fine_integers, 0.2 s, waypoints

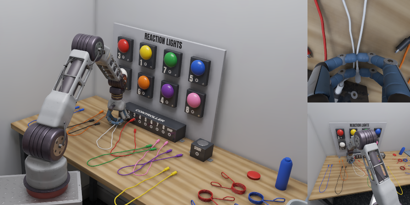R 821 -341 11, 2 -1 -100, 48 88 0, 0, tips 18 -9 129, 18 3 131, -18 8 129, -18 -14 129. Base. Camera -925 -72 893, 89 -24 -39, -23 -97 8
82061,-34089,1131,7742,30223,-128,0,1841,-934,12931,1842,326,13086,-1842,804,12888,-1842,-1402,12854,0,0,0

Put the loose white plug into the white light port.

83591,-33607,5593,8806,29272,-443,20,1842,1099,11367,1842,-2645,10149,-1842,-2025,10533,-1842,1638,10604,-3,2,-3
